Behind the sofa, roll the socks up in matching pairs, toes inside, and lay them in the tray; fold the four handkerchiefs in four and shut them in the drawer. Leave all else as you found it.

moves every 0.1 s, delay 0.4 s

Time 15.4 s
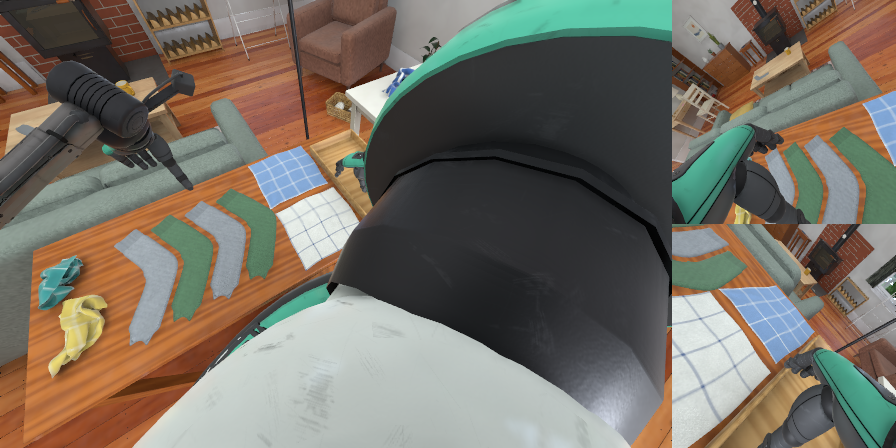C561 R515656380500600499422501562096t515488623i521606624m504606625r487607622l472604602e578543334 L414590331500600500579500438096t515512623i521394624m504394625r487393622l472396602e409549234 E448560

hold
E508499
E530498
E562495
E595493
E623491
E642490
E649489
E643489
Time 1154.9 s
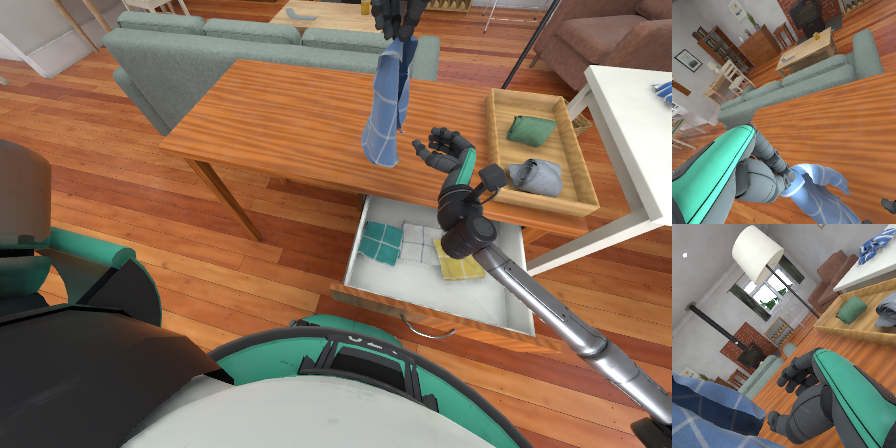C561 R544582343446506584584500554033t515523624i521571626m504571626r488571621l473573610e600588224 L525539353498600507533507406000t509458623i518457623m504448627r487453622l472451609e450500310 E515554

R491499508
R492500509
R493500510
R494501512
R494500512
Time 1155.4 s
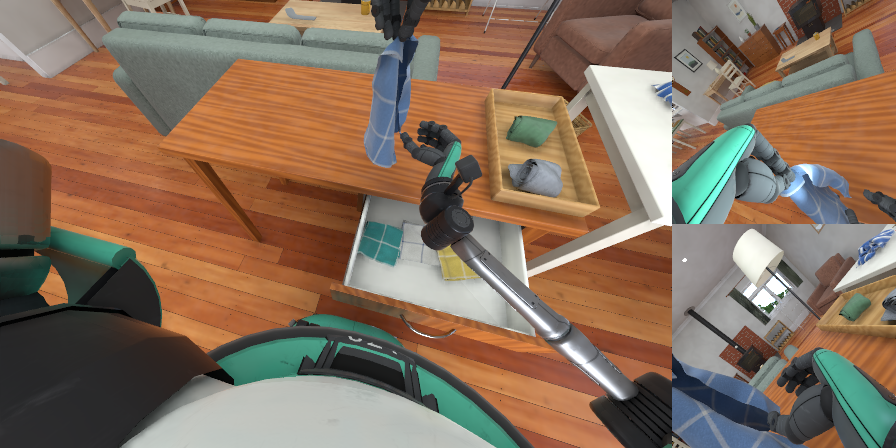C561 R538581347448504585585500552033t515523624i521571626m504571626r488571621l473573610e594591229 L525539353498600507533507406000t509458623i518457623m504448627r487453622l472451609e450500310 E515554

R495500512
R497500508
hold
hold
hold
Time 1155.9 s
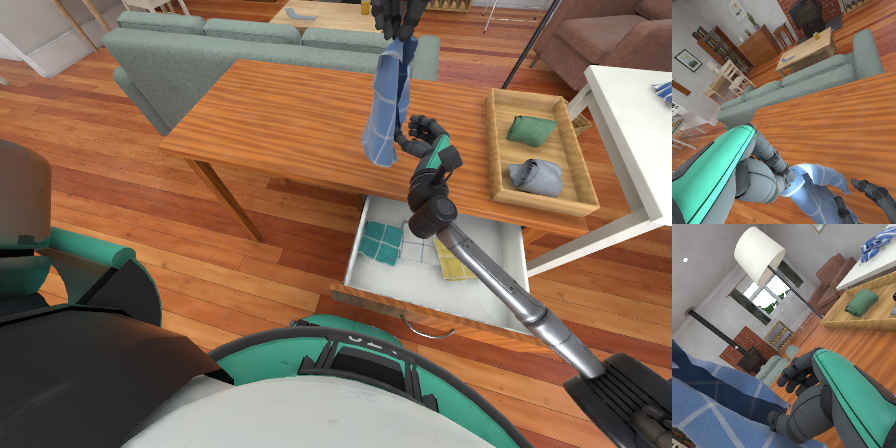C561 R534582352448504585586500552033t515523624i521571626m504571626r488571621l473573610e589593234 L525539353498600507533507406000t509458623i518457623m504448627r487453622l472451609e450500310 E515554

hold
hold
hold
hold
hold
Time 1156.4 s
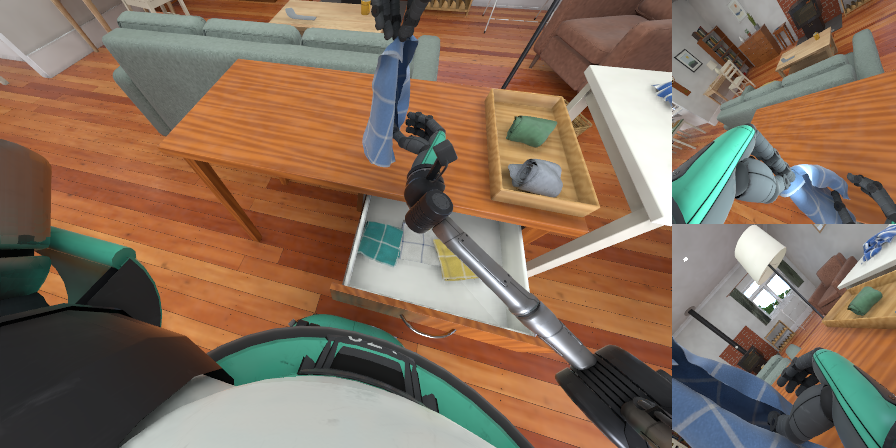C561 R533582355448504585585500552033t515523624i521571626m504571626r488571621l473573610e588593236 L525539353498600507533507406000t509458623i518457623m504448627r487453622l472451609e450500310 E515554

hold
hold
hold
hold
hold
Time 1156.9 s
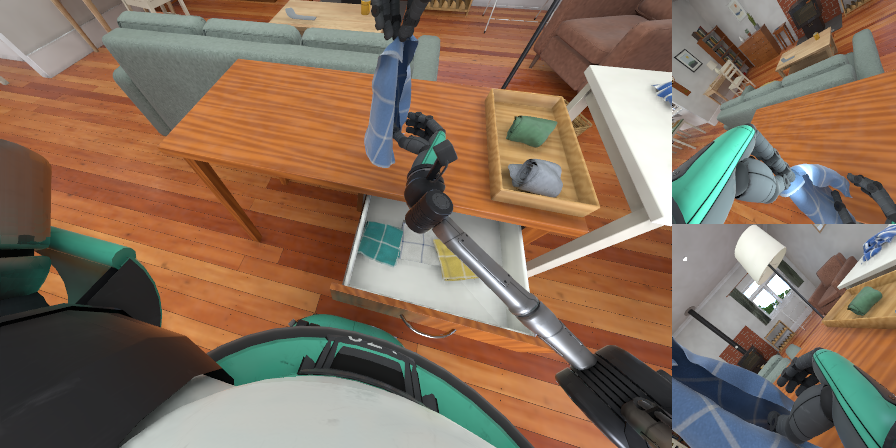C561 R533582355448504585586500552033t515523624i521571626m504571626r488571621l473573610e588593236 L525539353498600507533507406000t509458623i518457623m504448627r487453622l472451609e450500310 E515554

hold
hold
R499500503
R499500506
hold
R500500501
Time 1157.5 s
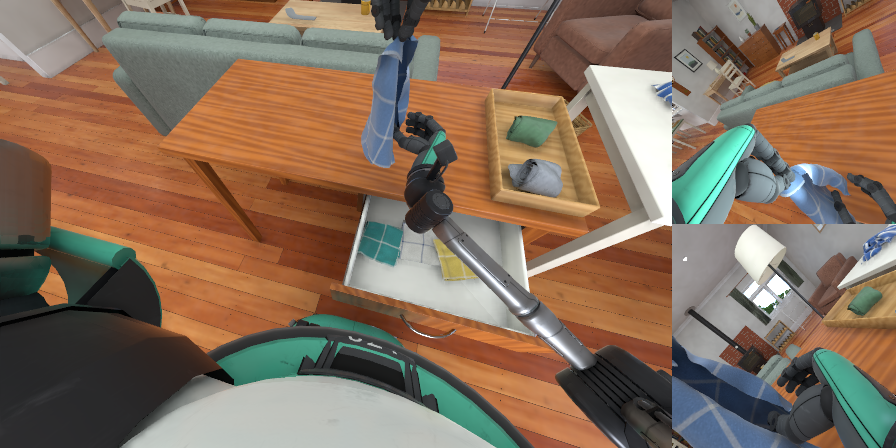C561 R533582355448504585586500552033t515523624i521571626m504571626r488571621l473573610e588593236 L525539353498600507533507406000t509458623i518457623m504448627r487453622l472451609e450500310 E515554

hold
hold
hold
hold
hold
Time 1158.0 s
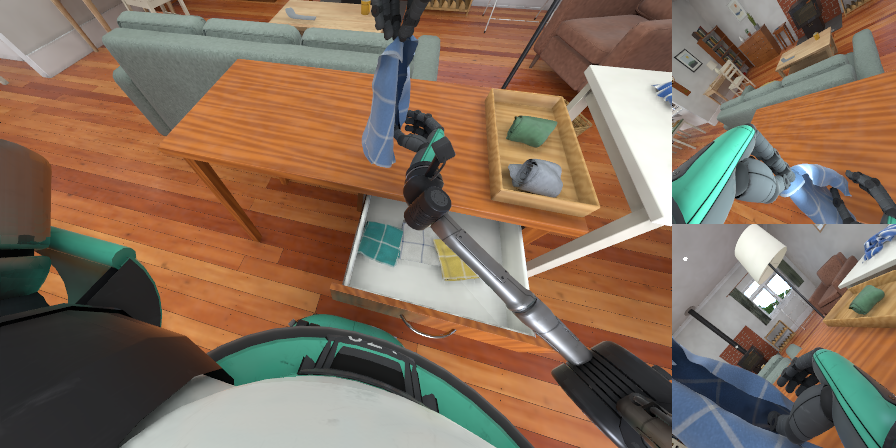C561 R533582356448504585585500552033t515523624i521571626m504571626r488571621l473573610e588593237 L525539353498600507533507406000t509458623i518457623m504448627r487453622l472451609e451500310 E515554

hold
Rt500505500i500496500m500496500r500497500l500498500
Rt500506500i500494500m500494500r500495500l500496500
Rt500506500i500494500
Rt500505500i500494500m500494500r500495500l500496500
Rt500504500i500494500m500494500r500496500l500495500
Rt500504500i500494500m500494500r500496500l500495500
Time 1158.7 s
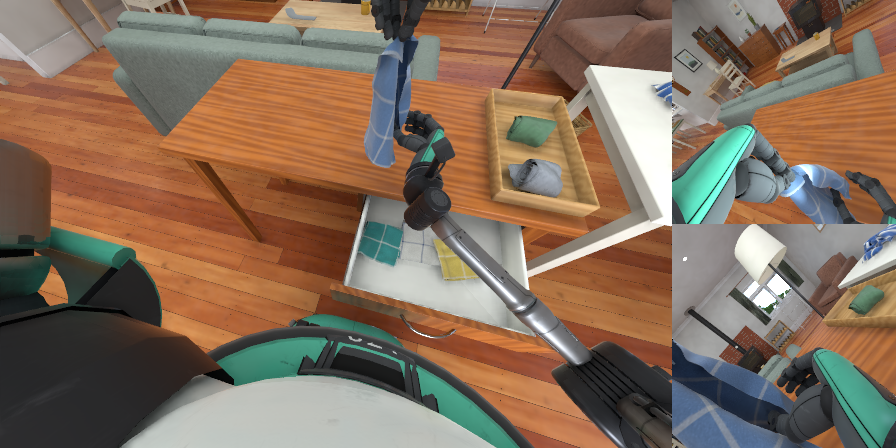C561 R533582356448504585585500552029t515525624i521569626m504569626r488570621l473572610e587593237 L525539353498600507533507406000t509458623i518457623m504448627r487453622l472451609e451500310 E515554

Rt500504500i500494500m500494500r500495500l500494500
Rt500504500i500494500m500494500l500494500
Rt500504500i500493500m500494500r500495500l500494500
Rt500505500i500493500m500494500r500495500l500494500
Rt500505500i500493499m500494499r500495500l500494500
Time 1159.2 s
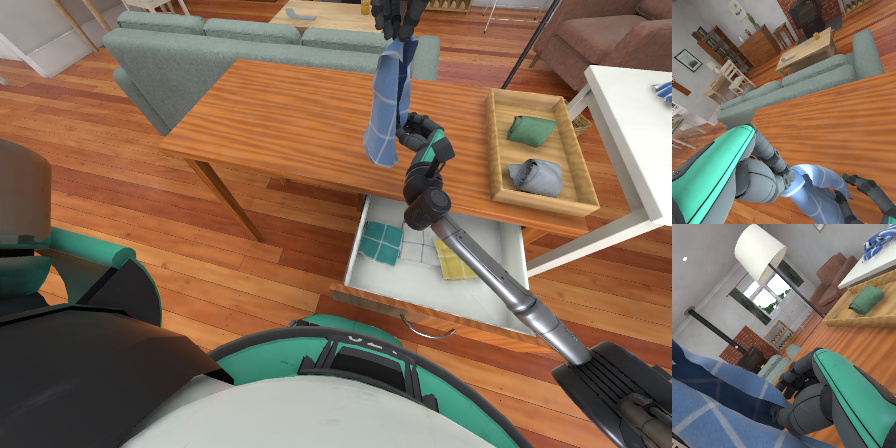C561 R533582356448504585585500552012t515532624i521560626m504559626r488563621l473565610e587593237 L525539353498600507533507406000t509458623i518457623m504448627r487453622l472451609e451500310 E515554

Rt500505500i500493498m500494499r500495500l500494500
Rt500505500m500495500r500495500l500494500
Rt500507500m500497500r500495500l500494499
Rt500506499i499498499m500499499r500494500
Rt501513496i499493498m500497498
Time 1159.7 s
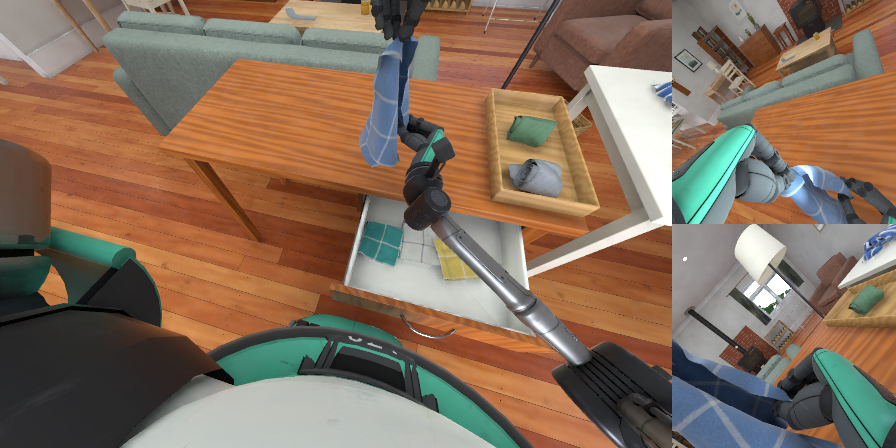C561 R533582356448504585585500552000t515538625i521551626m504550625r488555622l473555610e587593237 L525539353498600507533507406000t509458623i518457623m504448627r487453622l472451609e451500310 E515554

Rt502520492i498489496m501494497
Rt503523491i498486495m501493497
hold
hold
hold
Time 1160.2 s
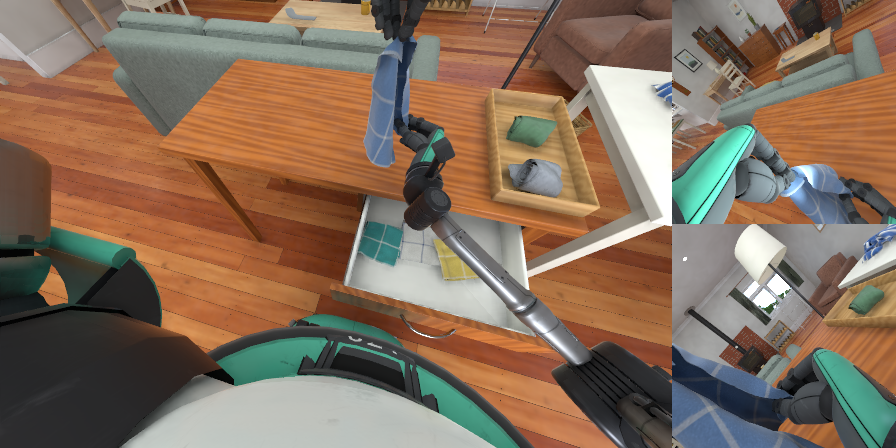C561 R533582356448504585585500552000t514539626i522551626m504549626r488548622l473549609e587593237 L525539353498600507533507406000t509458623i518457623m504448627r487453622l472451609e451500310 E515554

hold
hold
hold
hold
hold
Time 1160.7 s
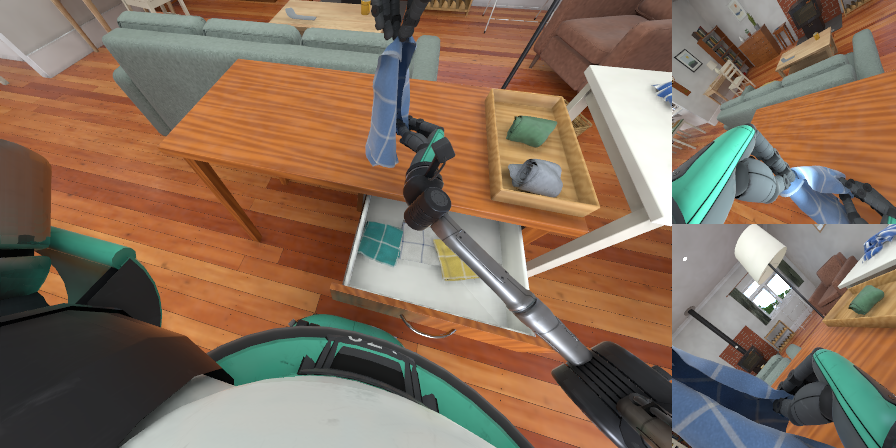C561 R533582356448504585585500552000t514540625i520551626m504548626r488547622l473549609e587593237 L525539353498600507533507406000t509458623i518457623m504448627r487453622l472451609e451500310 E515554

hold
hold
hold
hold
hold
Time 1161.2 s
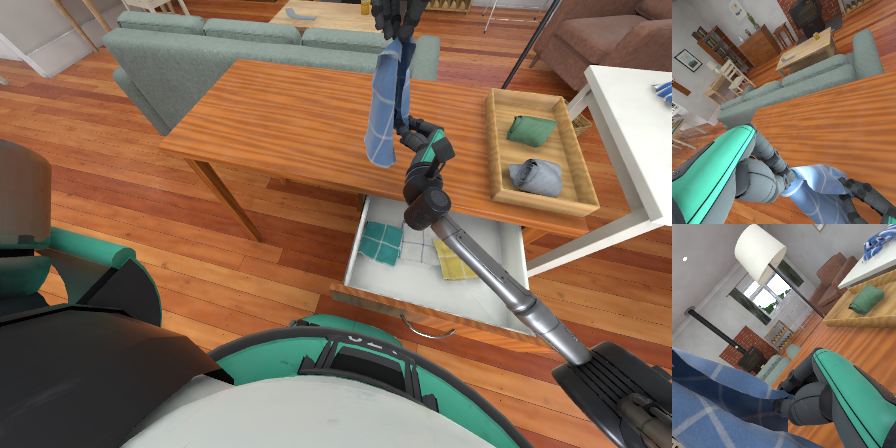C561 R533582356448504585585500552000t514540625i520551626m504548626r488547622l473549609e587593237 L525539353498600507533507406000t509458623i518457623m504448627r487453622l472451609e451500310 E515554

hold
hold
hold
hold
hold
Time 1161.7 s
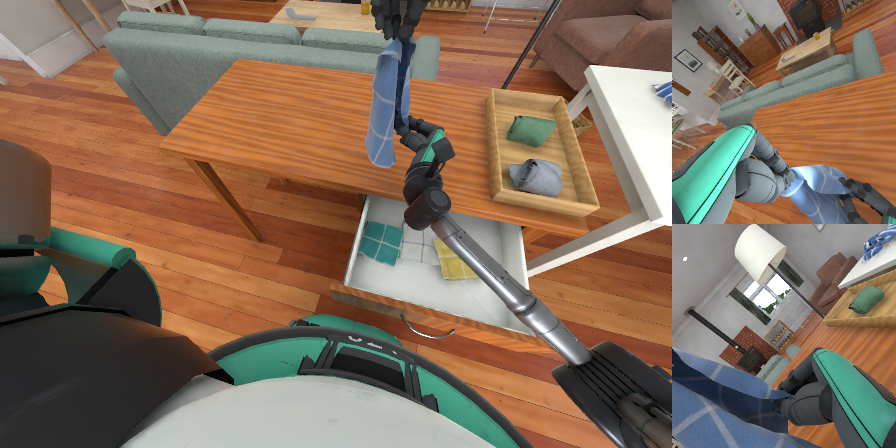C561 R533582356448504585585500552000t514539625i520551626m504548626r488547622l473549609e587593237 L525539353498600507533507406000t509458623i518457623m504448627r487453622l472451609e451500310 E515554

hold
hold
hold
hold
hold
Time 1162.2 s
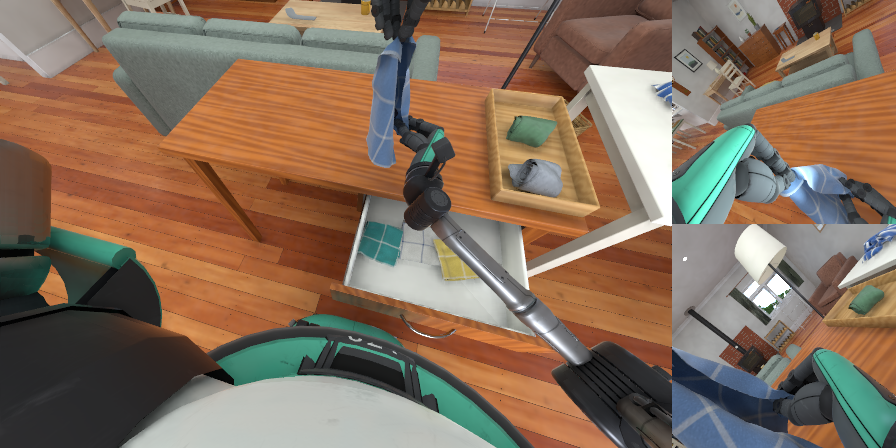C561 R533582356448504585585500552000t514539625i520551626m504548626r488547622l473549609e587593237 L525539353498600507533507406000t509458623i518457623m504448627r487453622l472451609e451500310 E515554

hold
hold
hold
hold
hold
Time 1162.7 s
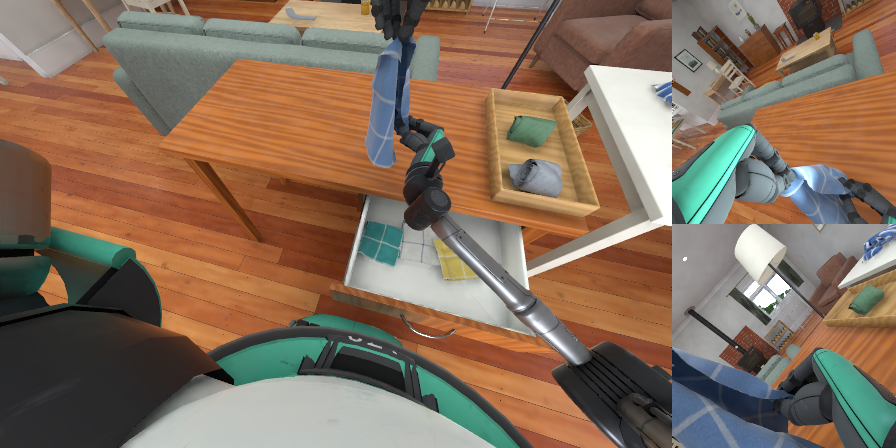C561 R533582356448504585585500552000t514539625i520551626m504548626r488547622l473549609e587593237 L525539353498600507533507406000t509458623i518457623m504448627r487453622l472451609e451500310 E515554

hold
hold
hold
hold
hold
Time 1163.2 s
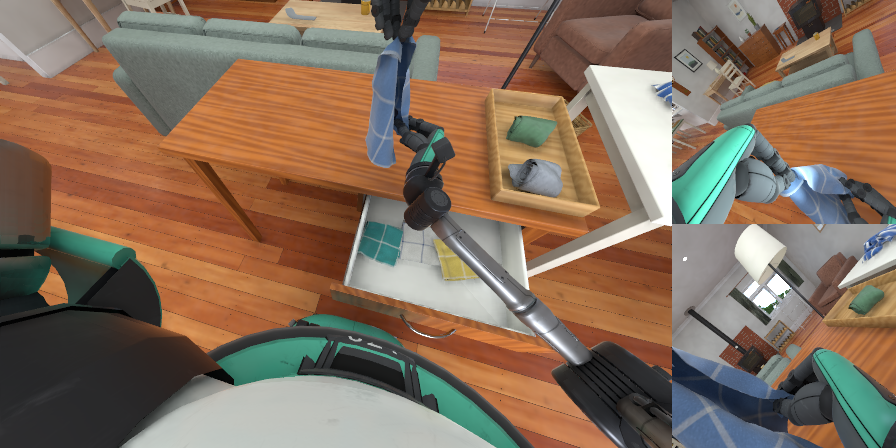C561 R533582356448504585585500552000t514539625i520551626m504548626r488547622l473549609e587593237 L525539353498600507533507406000t509458623i518457623m504448627r487453622l472451609e451500310 E515554

hold
hold
hold
hold
hold
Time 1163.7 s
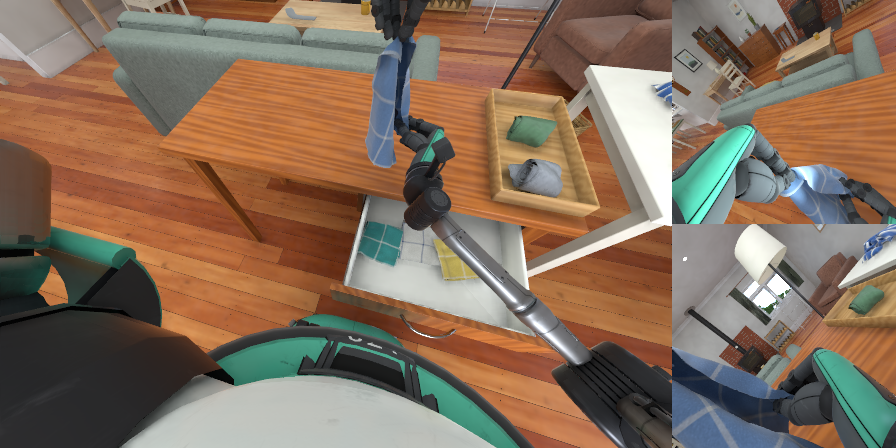C561 R533582356448504585585500552000t514539625i520551626m504548626r488547622l473549609e587593237 L525539353498600507533507406000t509458623i518457623m504448627r487453622l472451609e451500310 E515554

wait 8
R502499500500493500500 L499500500500504500500
R504498500499486500500 L498500500500508500500
R506497500499483499500 L498500501500509499500
R505497500500483499500 L498500501500509499500
R505498500500483499500 L498500501500509499500
R505498500499483499500t503522491 L497500500500509500500
R506498501499484499500e524475505 L497500501500509500500
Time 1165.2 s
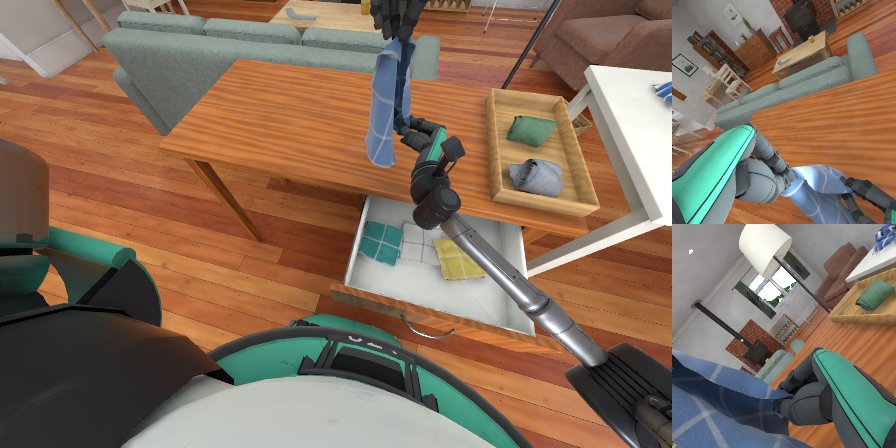C561 R533582356440504580580500560000t514540625i520551626m504548626r488547622l473549609e592590236 L525539353498600507528507404000t509458623i518457623m504448627r487453622l472451609e448500310 E515554

R506498501499484499500e522474507 L498500501500509499500
R506497501499483499500e518475508 L498500501499509499500
R505497501500483499500e514479508 L498500500499509499500
R505497501500483499500 L498500500500509499500
R504499501499483499500 L497500501500509500500
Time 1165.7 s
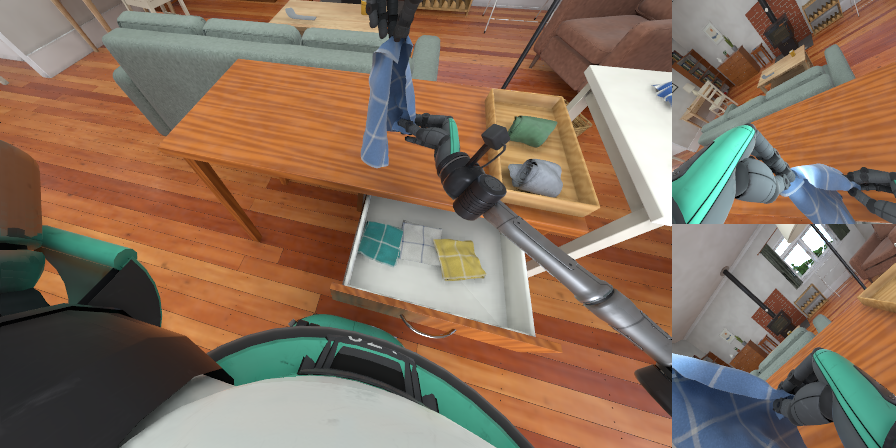C561 R535581355421506560561499580000t514540625i520551626m504548626r488547622l473549609e605580237 L524540353500600507513507401000t509458623i518457623m504448627r487453622l472451609e442502311 E515554

R504497501499483499500 L497499501500509500500e488500498
R504497501499483499500e496499510 L497500501500509499500
R504497501500483499500e492503512 L498500501500509499500
R503499501500483499500e490503514 L498500501500509499500
R503497501500484499500 L498499501500509499500
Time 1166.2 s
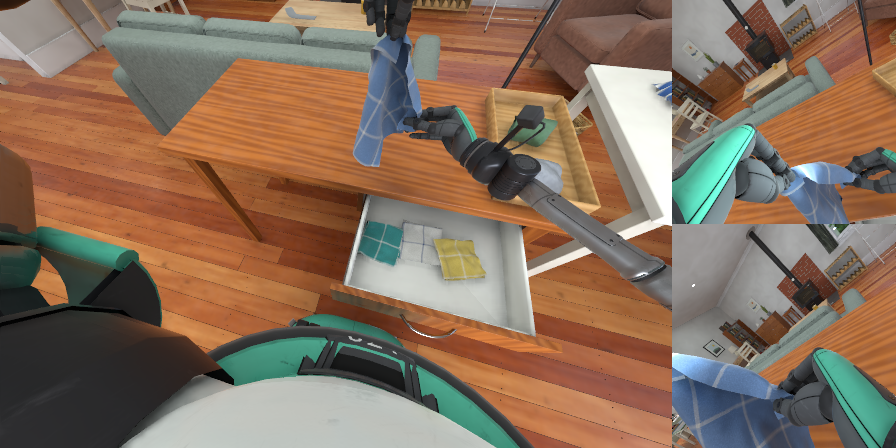C561 R536580355406508533533499594000t514540625i520551626m504548626r488547622l473549609e611571241 L523540354502600507497507400000t509458623i518457623m504448627r487453622l472451609e436504311 E515554

R502498501499485499500 L497500501500508499500
R501498500500490499500 L498500500500505500500
R500499500 L499500499500502500500
hold
hold
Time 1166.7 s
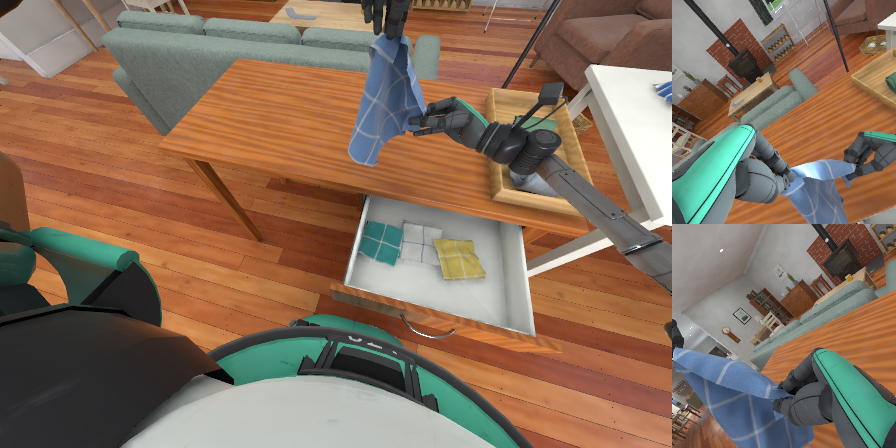C561 R538579354400509500500500600000t514540625i520551626m504548626r488547622l473549609e607571248 L522540354505600506479507403000t508457623i518457623m504448627r487453622l472451609e430505310 E515554

hold
hold
hold
hold
hold
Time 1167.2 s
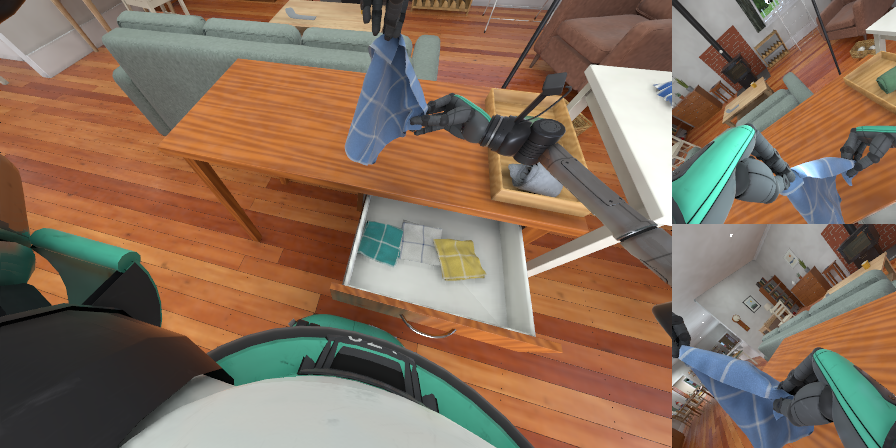C561 R539579354401510491491500600000t514540625i520551626m504548626r488547622l473549609e605570251 L521540354505600506474507404000t508457623i518457623m504448627r487453622l472451609e429506310 E515554

hold
hold
hold
hold
hold
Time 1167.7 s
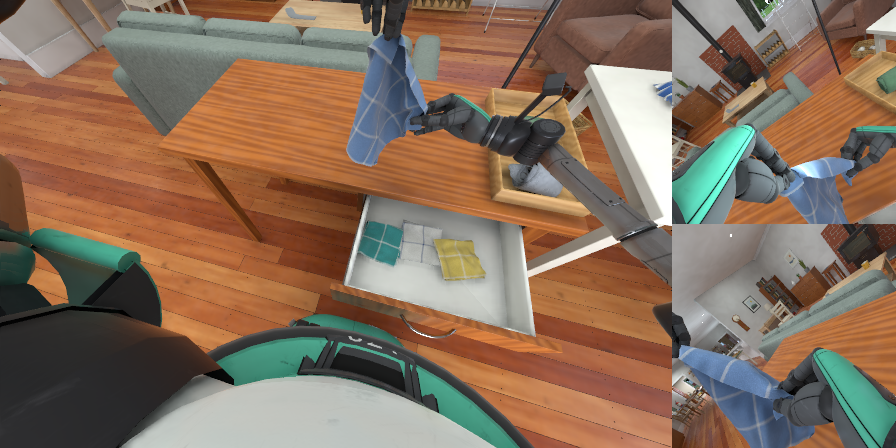C561 R539579354401510491491500600000t514540625i520551626m504548626r488547622l473549609e605570251 L521540354505600506474507404000t508457623i518457623m504448627r487453622l472451609e429506310 E515554

hold
hold
R501499499500500499500
R504495498501500494500 L496500501500502499500
R507491497502500488500 L492501503500503499500
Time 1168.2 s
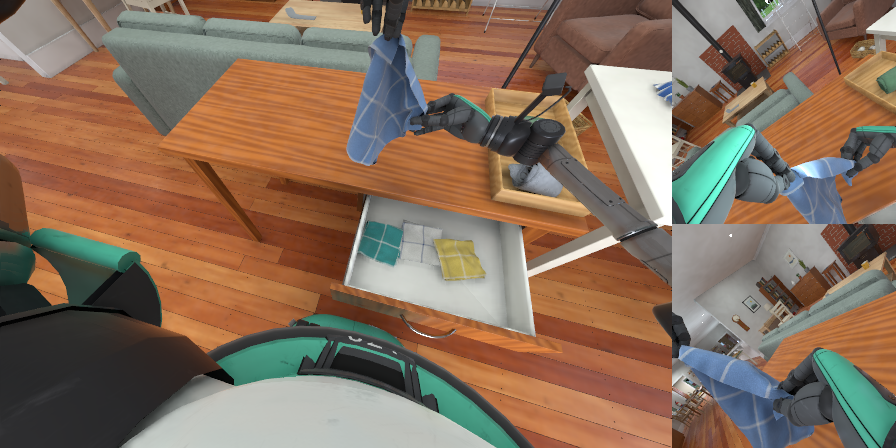C561 R539579354401510491491500600000t514540625i520551626m504548626r488547622l473549609e605570251 L521540354505600506474507404000t508457623i518457623m504448627r487453622l472451609e429506310 E515554

R508489497503499484500 L490502503500504498500
R507489497503499483500 L490503503499504498500
R507488497503500484500 L491503503499504498500
R507488497503500484500 L492503502500504498500
R506488497503499484500 L492503502500504498500
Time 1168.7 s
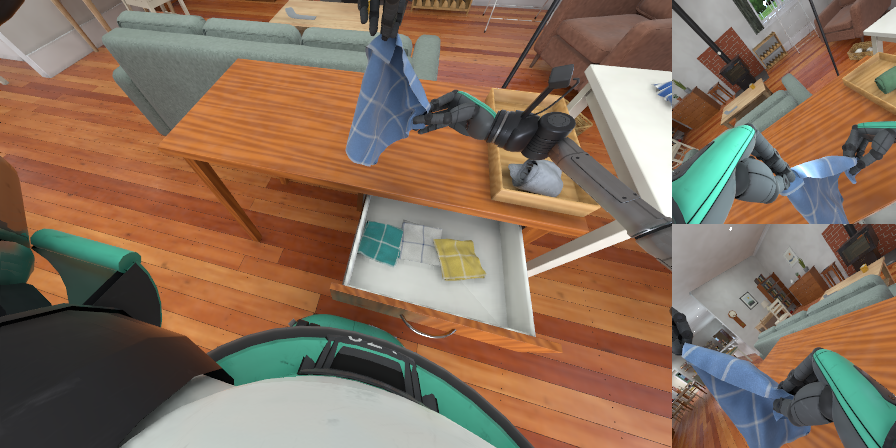C561 R540577353402519492491499600000t514540625i520551626m504548626r488547622l473549609e608566251 L520540355506600506472507404000t508457623i518457623m504448627r487453622l472451609e427507310 E515554

R505487497503499484500 L492503503500504498500
R504487497504500484500 L492504503500504498500
R504486497504500484500 L492505502500504499500
R504486497503499484500 L493506502499504499500
R503486497503499484500 L493506503499504498500
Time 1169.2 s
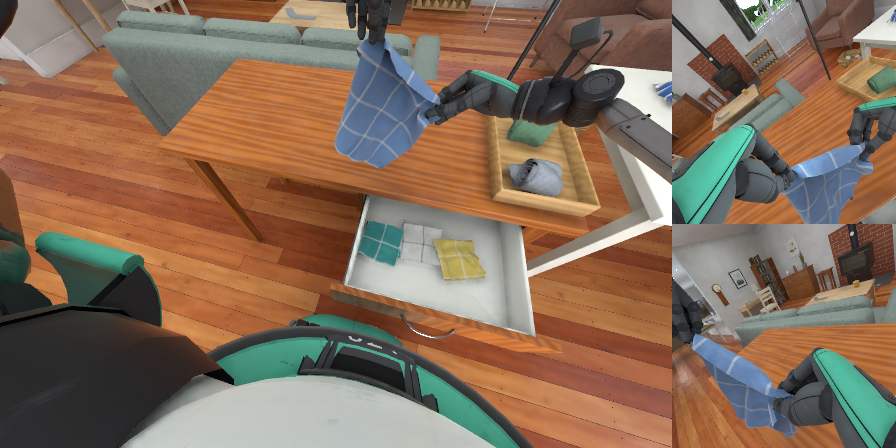C561 R544573352412547493490496599000t514540625i520551626m504548626r488547622l473549609e614554250 L515542356510599504465508407000t508457623i518457623m504447627r487453622l472451609e420510308 E515554

R502486497503499484500 L494506503500504498500
R501486497503499483500e502478503 L494506502500504498500
R501486497503500484500 L495506501500504498500
R500486497503500484500 L496507501499504498500
R499486497503500484500 L497507502499504498500
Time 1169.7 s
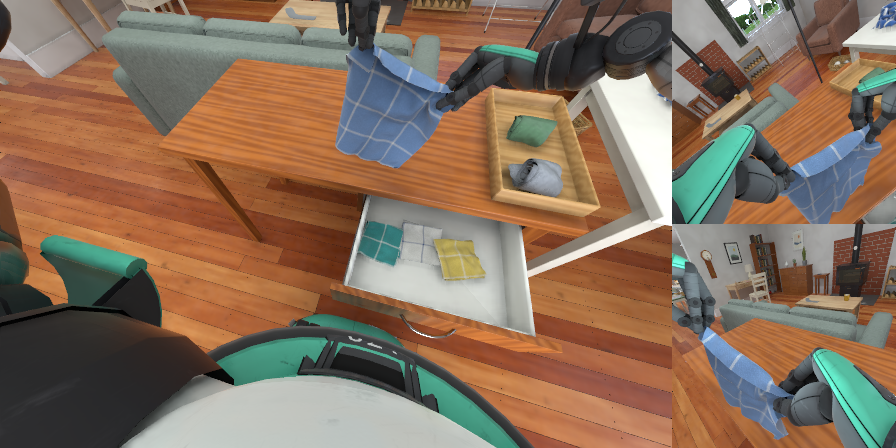C561 R547568351428569496488493599000t514540625i520551626m504548626r488547622l473549609e618544250 L512544358513599503459508409000t508457623i518457623m504447627r487453622l472451609e415514307 E515554

R499486498503499484500 L497506502500504498500
R499486498503499484500 L497507502500504498500e494502497
R498486498503500484500 L497507501500504498500
R497485498504500484500 L497507501500504498500
R497486498503499485500 L498508501500503498500
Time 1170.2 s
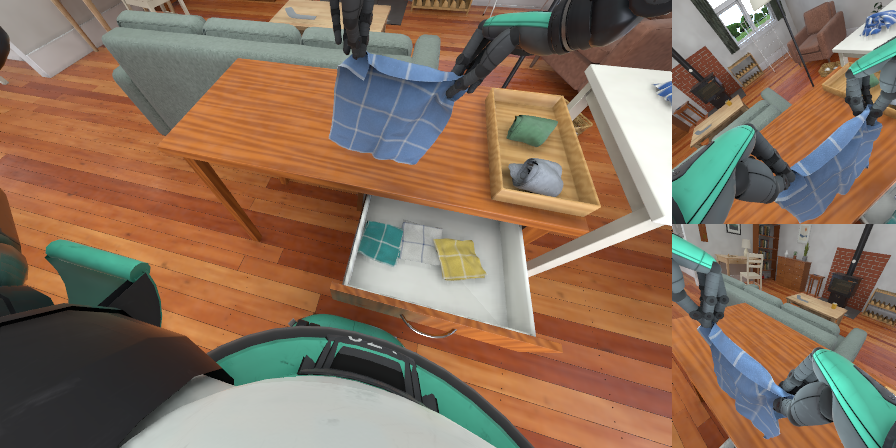C561 R549560350454589501485491598000t514540625i520551626m504548626r488547622l473549609e618534252 L509548359517599501452509413000t508457623i518457623m504447627r487453622l472451609e411517306 E515554

R498492499502499490500 L499505501500502499500
R500497500
hold
hold
hold
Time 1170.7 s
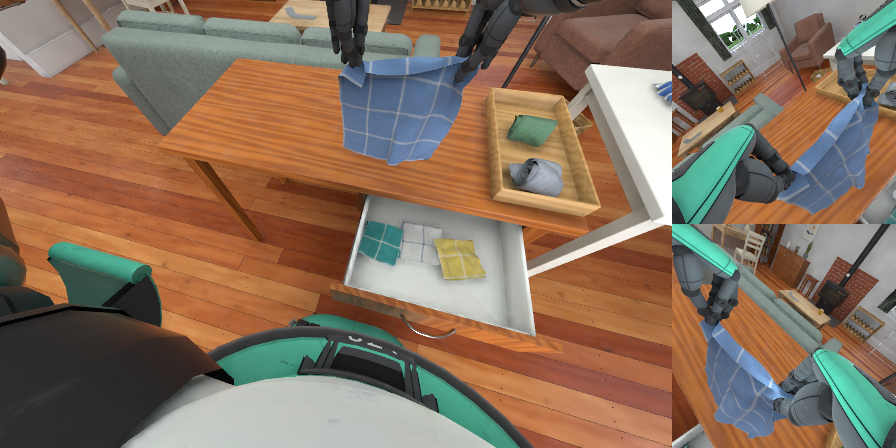C561 R549554349478597506482489598000t514541625i520551626m504548626r488547622l473549609e615526256 L508552359520598500447510416000t508457623i518457623m504447627r487453622l472451609e408520304 E515554

hold
hold
hold
hold
hold
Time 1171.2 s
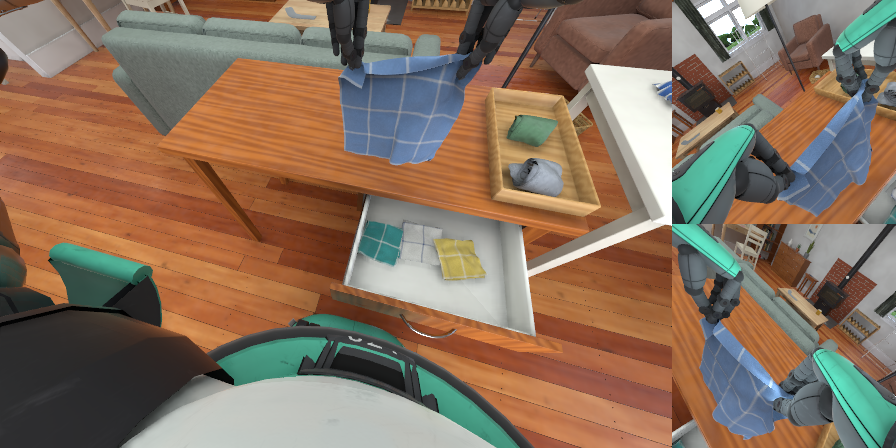C561 R549553349484598507480490598000t514541625i520551626m504548626r488547622l473549609e615526256 L508553360520598500446511416000t508457623i518457623m504447628r487453622l472451609e408520304 E515554

hold
hold
hold
hold
hold
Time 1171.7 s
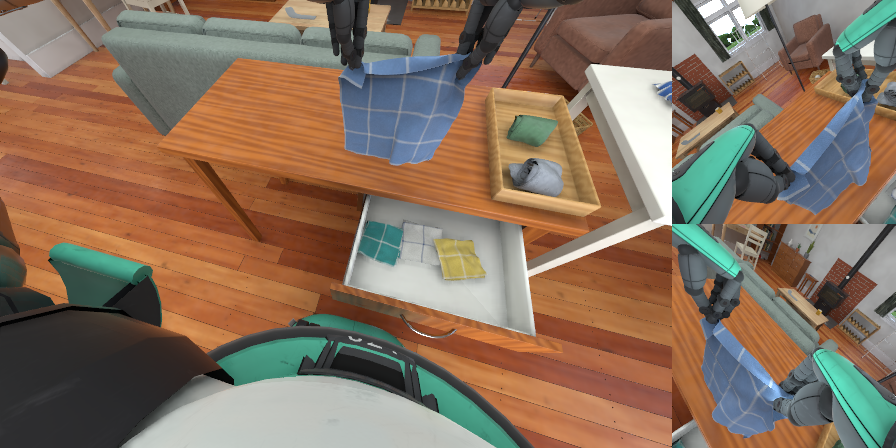C561 R549553349484598507480490598000t514541625i520551626m504548626r488547622l473549609e615526256 L508553360520598500446511416000t508457623i518457623m504447628r487453622l472451609e408520304 E515554

hold
hold
R499495500499497498500 L500507499496499495500
R498491501498494496500 L499514498493498490500
R496488502498492495500 L498517497492497487500
R495488502499492495500e492490509 L499517497493496487500
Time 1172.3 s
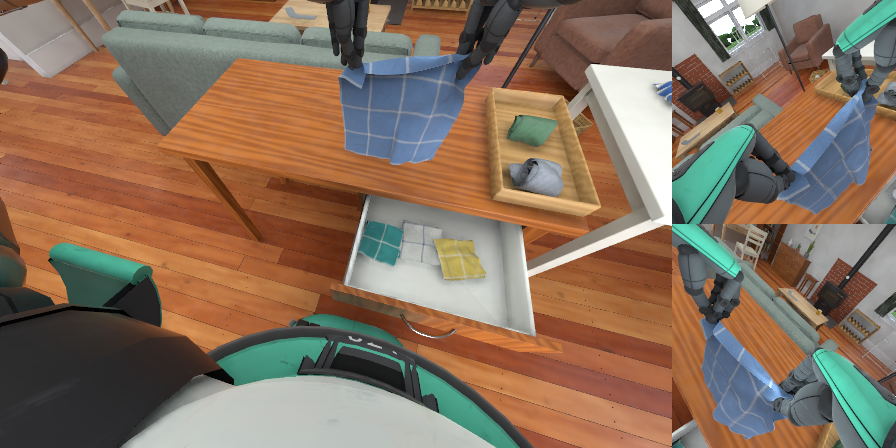C561 R549553349484598507480490598000t514541625i520551626m504548626r488547622l473549609e615526256 L508553360520598500446511416000t508457623i518457623m504447628r487453622l472451609e408520304 E515554

R495489502499492495500e493490507 L501517497492496487500
R495489502499492495500 L502516496492497487500
R494491502498492495500 L503516496492497487500
R493490503498493495500 L503516496493497487500
R492491504498493495500 L504516496493497487500
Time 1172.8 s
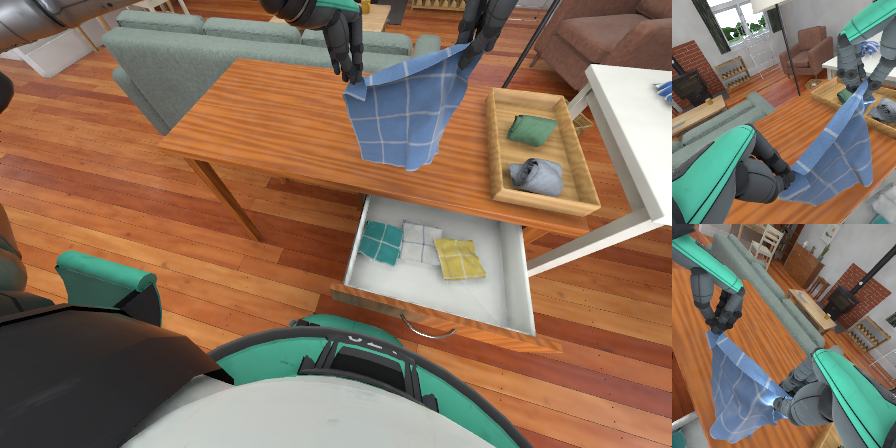C561 R548549350490599503470494595000t514541625i520551626m504548626r488547622l473549609e612523259 L508559358536593491451511413000t508457623i518457623m504447628r487453622l472451609e404525302 E515554

R491491503498492495500 L505515495492497488500
R490492503499492495500 L506514495492497488500
R489492503499492495500 L507514495492497487500
R488493503499492495500 L508513495492497487500
R488494503498492495500 L508512495492496487500
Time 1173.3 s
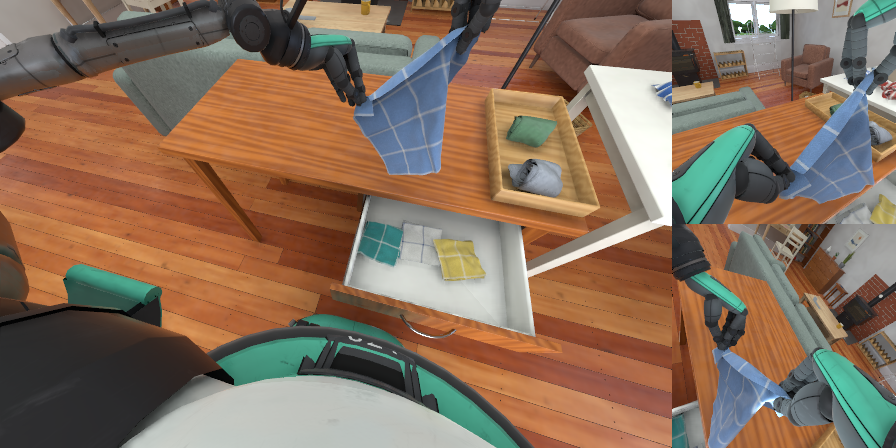C561 R545544351499600499457500590000t514541625i520551626m504548626r488547622l473549609e607519265 L511568356558580482459509409000t508457623i518457623m504447628r487453622l472451609e400532299 E515554

R488496504498493495500 L509512495493496487500
R487496503499493495500 L510511495493497487500
R487497503499492495500 L510510495492497488500
R487497503498492495500 L510509495493497488500
L507506497496498492500e502506501
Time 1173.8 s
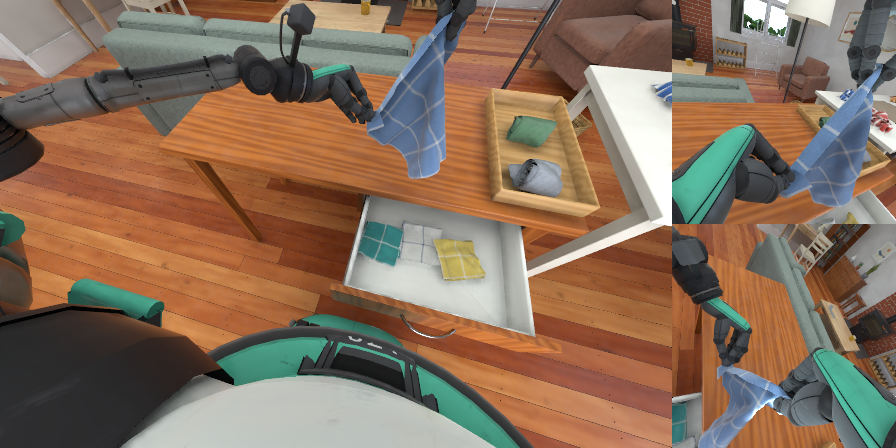C561 R539541353509600497444507582000t514541625i520551626m504548626r488547622l473549609e600516271 L516574354575561475466504406000t508457623i518457623m504447628r487453622l472451609e399538298 E515554

R497499500 L502502499
hold
hold
hold
hold
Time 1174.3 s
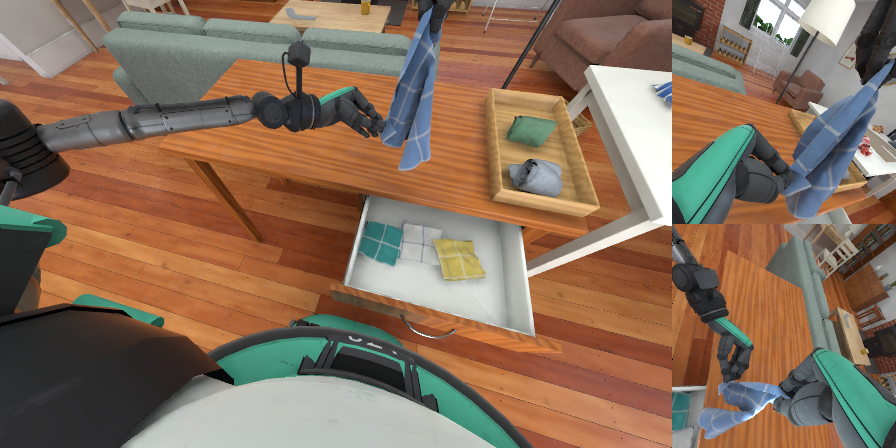C561 R533539354517598496435515575000t514541625i520551626m504548626r488547622l473549609e592514276 L521579351587541473471500404000t508457623i518458622m504447628r487453622l472451609e400544298 E515554

hold
hold
hold
hold
hold
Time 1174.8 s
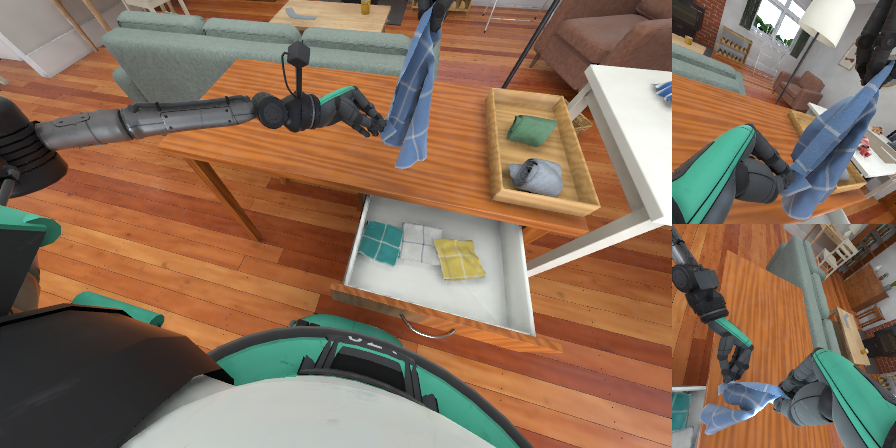C561 R533539354517598496435514575000t514541625i520551626m504548626r488547622l473549609e592514276 L521578351587541473471500404000t508457623i518458622m504447628r487453622l472451609e400544298 E515554

hold
hold
hold
hold
hold
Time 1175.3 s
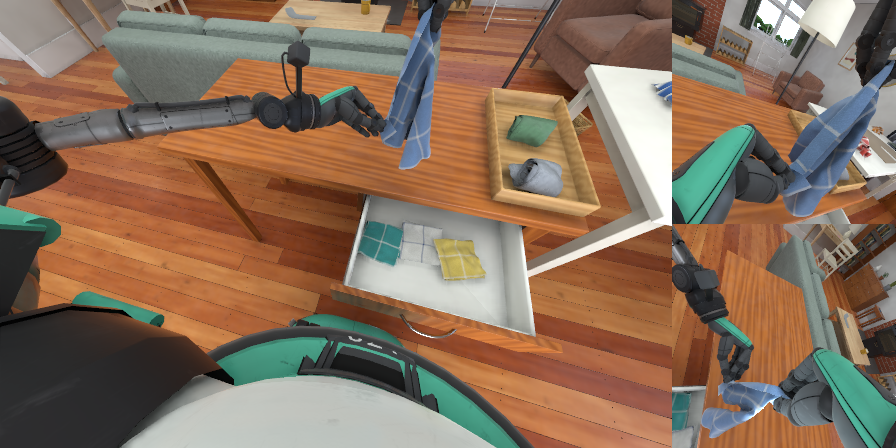C561 R533539354517598496435514575000t514541625i520551626m504548626r488547622l473549609e592514276 L521578351587541473471500404000t508457623i518458622m504447628r487453622l472451609e400544298 E515554

hold
hold
hold
hold
Lt509483494i501505498m501510495r500499500l500499500
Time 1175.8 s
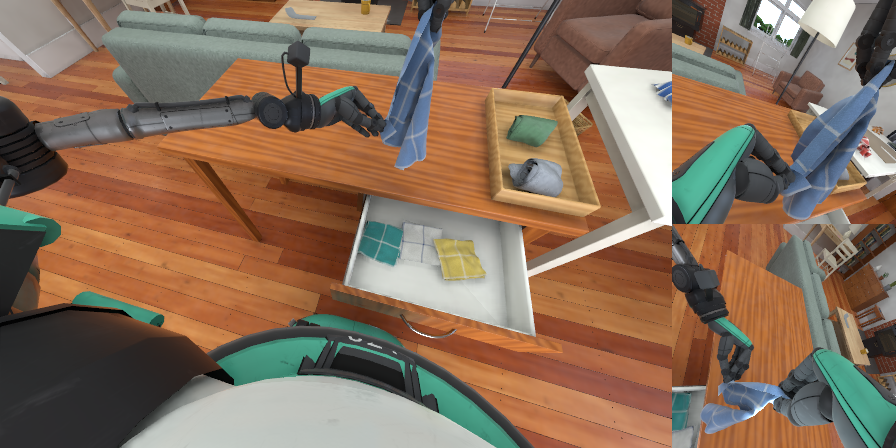C561 R533539354517598496435514575000t514541625i520551626m504548626r488547622l473549609e592514276 L521578351587541473471500404000t508457623i518458622m504447628r487453622l472451609e400544298 E515554

L499499500t508495498i502496501m500501497r500492500l499495500
L498499500t507512501i502481503m500492497r500482500l498483501
L498499500t506519502i502472503m500487499r500481500l500477500
L498499500t506524502m500484498r501488500l501482500
L498498501t502514500r500491500
